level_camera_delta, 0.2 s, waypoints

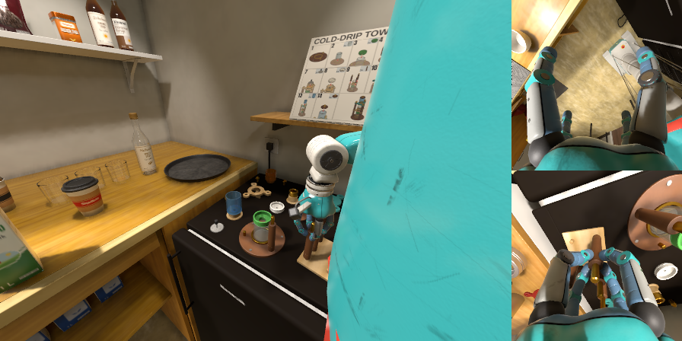R 144 332 335, 0 100 0, 6 0 100, 16, tips 0 -16 123, 14 0 123, 0 14 124, -16 0 123. L -395 16 34, 0 100 0, 53 0 85, 126, tips 0 73 123, 73 0 123, 0 -73 123, -73 0 123. Base. Head -58 25. Camera 444, 0 42 91, 100 0 0

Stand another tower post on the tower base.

R495486507500500500485t500507497i489500495m500489495r510500495 L500500500 B500500500
